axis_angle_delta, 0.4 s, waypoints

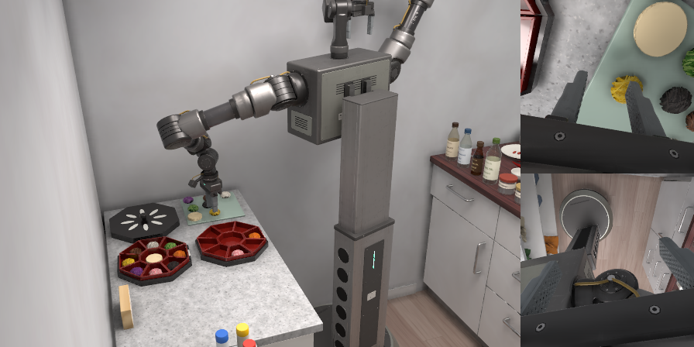R 231 -274 1538, 0 0 -100, 0 -100 0, 110. L 327 414 925, 0 0 -100, 100 -9 0, 44. Base. Camera -1351 1306 1936, 75 -51 -42, -57 -82 -3

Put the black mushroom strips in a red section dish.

right position: -0.1 0.0 0.0
left position: 10.7 -2.8 -0.2; rotation: 0.01 -0.01 1.00 16.4
base: 0.0 0.0 0.0
